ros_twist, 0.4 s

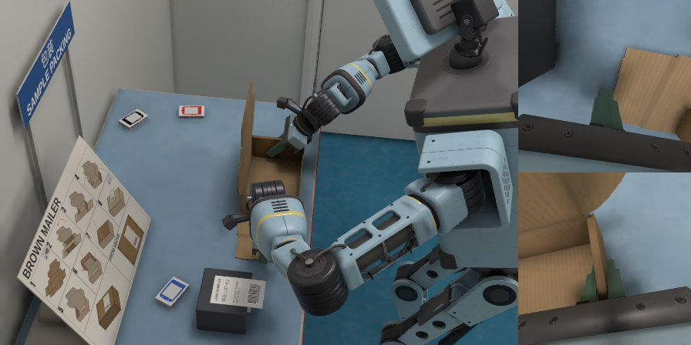R 512 -126 29, 61 11 -78, 19 -98 1, 10. L 422 251 32, 1 0 -100, 18 -98 0, 0. Base. Camera 122 1396 1435, 20 -70 -69, -95 -30 3

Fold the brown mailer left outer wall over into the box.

right_twist: {linear: {x: 0.000, y: 0.000, z: 0.000}, angular: {x: 0.00, y: 0.00, z: 0.00}}
right_gripper: {position: 0.009}
left_twist: {linear: {x: 0.007, y: -0.024, z: -0.055}, angular: {x: 0.00, y: 0.00, z: 0.01}}
left_gripper: {position: 0.000}
cmd_vel: {linear: {x: 0.000, y: 0.000}, angular: {z: 0.002}}
